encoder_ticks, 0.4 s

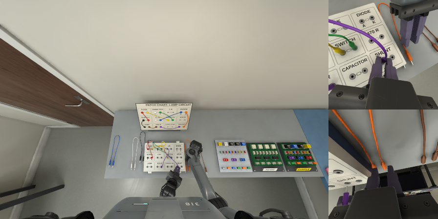R joints -17 -2 -11 77 45 -96 -30, 133 -207 49, -57 5 -82, -9 -100 0, 20. L joints -35 1 -54 79 30 -10 -14, 98 -100 88, 52 -36 -77, -57 -82 0, 10. Torso joints 728. Base. Head 0 69. Camera 216 0 1016, 36 0 -93, 0 -100 0
1857,2024,1924,2918,2565,954,1709,20,1649,2058,1430,2950,2390,1937,1893,10,728,0,0,2048,2047,2830

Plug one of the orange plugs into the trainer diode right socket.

1860,2024,1923,2910,2564,950,1711,20,1650,2057,1431,2946,2389,1938,1894,0,728,0,0,2048,2047,2830
